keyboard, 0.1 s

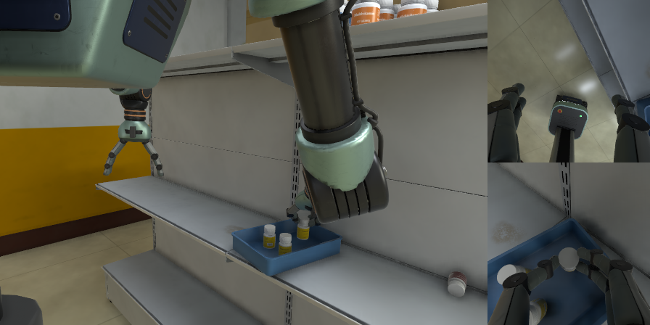R 184 326 878, -2 74 67, 100 1 3, 23, tips 0 -21 145, 12 20 147, -12 18 146. L -317 198 911, -5 100 -1, 98 5 17, 126, tips 0 75 145, 12 -74 147, -12 -74 147. Camera 1085, 0 18 98, 100 -2 0

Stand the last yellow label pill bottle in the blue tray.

R> f2 x15
